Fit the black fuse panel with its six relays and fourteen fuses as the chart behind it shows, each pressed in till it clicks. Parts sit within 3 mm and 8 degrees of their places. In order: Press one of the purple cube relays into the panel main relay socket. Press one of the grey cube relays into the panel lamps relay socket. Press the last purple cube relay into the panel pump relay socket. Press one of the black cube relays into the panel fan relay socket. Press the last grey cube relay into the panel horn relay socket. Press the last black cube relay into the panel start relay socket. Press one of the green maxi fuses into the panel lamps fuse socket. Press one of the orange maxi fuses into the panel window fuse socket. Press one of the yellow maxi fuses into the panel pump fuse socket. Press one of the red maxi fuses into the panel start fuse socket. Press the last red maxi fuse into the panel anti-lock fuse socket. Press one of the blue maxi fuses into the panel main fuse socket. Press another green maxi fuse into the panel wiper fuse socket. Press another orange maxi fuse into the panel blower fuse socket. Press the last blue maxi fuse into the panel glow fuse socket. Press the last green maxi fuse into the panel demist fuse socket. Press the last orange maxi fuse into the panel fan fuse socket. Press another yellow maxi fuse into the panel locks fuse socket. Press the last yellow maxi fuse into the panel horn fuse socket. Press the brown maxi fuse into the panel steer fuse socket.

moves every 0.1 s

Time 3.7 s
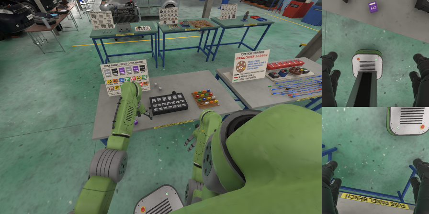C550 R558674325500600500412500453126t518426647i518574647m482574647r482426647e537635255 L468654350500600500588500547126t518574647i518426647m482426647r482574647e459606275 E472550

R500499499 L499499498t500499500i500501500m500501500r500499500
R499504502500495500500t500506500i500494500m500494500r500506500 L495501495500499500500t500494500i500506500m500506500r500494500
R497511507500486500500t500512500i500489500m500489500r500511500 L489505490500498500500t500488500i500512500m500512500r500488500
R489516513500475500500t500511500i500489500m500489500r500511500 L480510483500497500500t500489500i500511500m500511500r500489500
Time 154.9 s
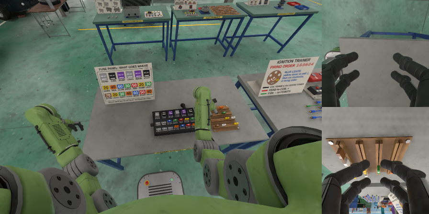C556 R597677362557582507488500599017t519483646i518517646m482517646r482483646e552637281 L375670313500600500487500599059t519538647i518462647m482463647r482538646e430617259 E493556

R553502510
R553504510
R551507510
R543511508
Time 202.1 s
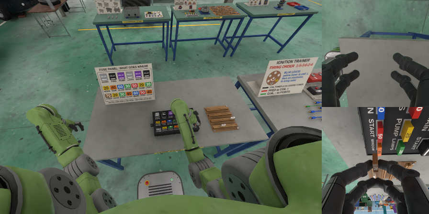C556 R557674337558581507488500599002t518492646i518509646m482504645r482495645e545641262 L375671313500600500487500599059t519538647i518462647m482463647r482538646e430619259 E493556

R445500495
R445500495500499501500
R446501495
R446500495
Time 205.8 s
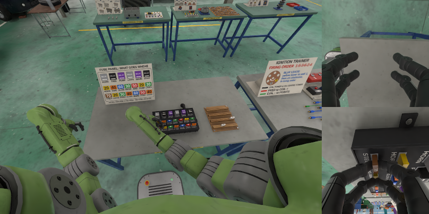C556 R500686334556582507490499599002t517492646i518509646m482504645r482495645e521630278 L375671314500600500487500599059t519538647i518462647m482463647r482538646e430619260 E493556

hold
R503506499t501519490i500472485m500475485r500525485
R502504499t500507497i500490496m500491496r500509496
R502502499t500499500i500500501m500501500r500499500
R502499499t500499500i500501500r500499500
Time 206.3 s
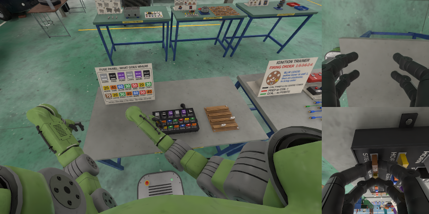C556 R500686333556582506490499599003t517490646i518509646m482505646r482494646e521630277 L375671313500600500487500599059t519538647i518462647m482463647r482538646e430619260 E493556

R502491499t500499500i500502500m500501500r500499500
R504481499t500499499i500502499m500501499r500499499
R515475502500500502500t500496500i500505500m500507500r500494500
R530475505500500504500t501498500i500502500m500505500r500496500
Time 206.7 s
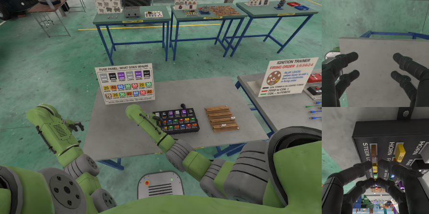C556 R503679333556583506489500599010t517487646i518513646m482508645r482491646e524627275 L376671313500600500487500599059t519538647i518462647m482463647r482538646e430619259 E493556

R544481508499500506500t501493500i500507500m500510501r500491501
R553488511499500507500t501489500i500511500m500513501r500487501
R557493513499500508500t501485500i500516500m500517500r500483500
R557494513499500508500t501483500i500518500m500518500r500482500
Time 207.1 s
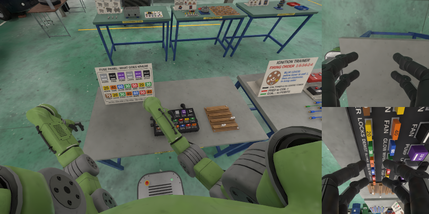C556 R520674337548588506489500599028t518478646i518521646m482520647r482480647e536629271 L375671313500600500487500599059t519538647i518462647m482463647r482538646e430619259 E493556

R557494513499500508500t500483500i500518500m500519500r500481500
R557493512499500508500t500488500i500514500m500515500r500485500
R557493512499500509500i500508500r500491500
R557493512500500509500
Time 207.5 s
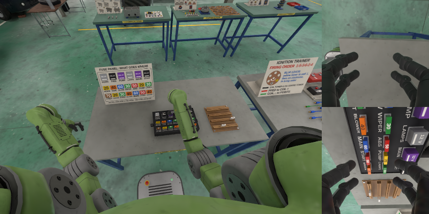C556 R547671344533594503489500599068t518458647i518542647m482541646r482458647e545631269 L375671313500600500487500599059t519538647i518462647m482463647r482538646e430619259 E493556

R556494512500500508500t500499500
R556494513499500508500
R556494513499500508500
R556493512499500508500
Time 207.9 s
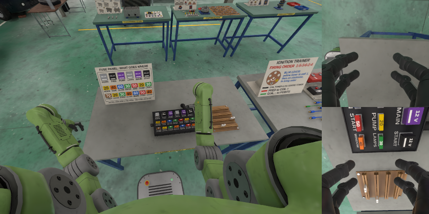C556 R570669350521598502489500599069t518457647i518543647m482543646r482457647e551630275 L375671313500600500487500599059t519538647i518462647m482463647r482538646e430619259 E493556

R556493512500500508500
R555494512500500509500
R547495510500500509500
R537496507499500508500
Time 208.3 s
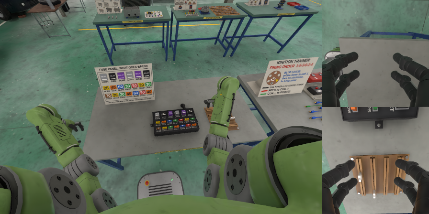C556 R592667355507600501489500599069t518457647i518543647m482543646r482457647e562626284 L375671313500600500487500599059t519538647i518462647m482463647r482538646e430619259 E493556

R525497504500500506500
R514498502500501504500
R506498500
hold
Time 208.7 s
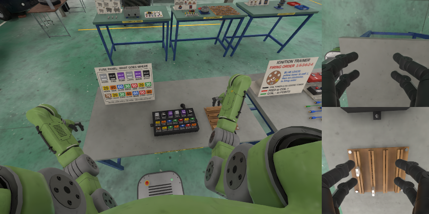C556 R599666356500600500490500599069t518457647i518543647m482543646r482457647e567623288 L375671313500600500487500599059t519538647i518462647m482463647r482538646e429619259 E493556

hold
hold
hold
hold
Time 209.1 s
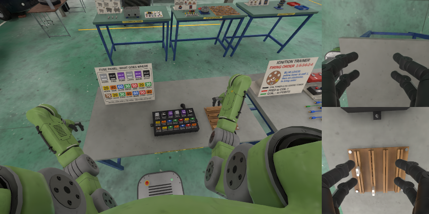C556 R599666356500600500490500599069t518457647i518543647m482543646r482457647e567623288 L375671313500600500487500599059t519538647i518462647m482463647r482538646e430619259 E493556

hold
hold
hold
hold
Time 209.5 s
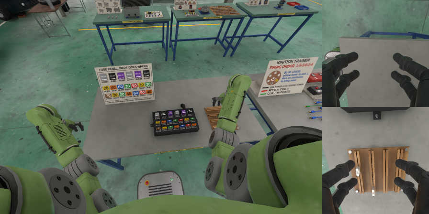C556 R599666356500600500490500599069t518457647i518543647m482543646r482457647e567623288 L375671313500600500487500599059t519538647i518462647m482463647r482538646e429619259 E493556

hold
hold
hold
hold
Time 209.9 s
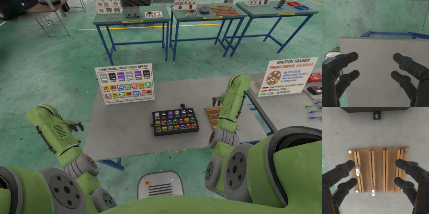C556 R599666356500600500490500599069t518457647i518543647m482543646r482457647e567623288 L375671313500600500487500599059t519538647i518462647m482463647r482538646e430619259 E493556

done
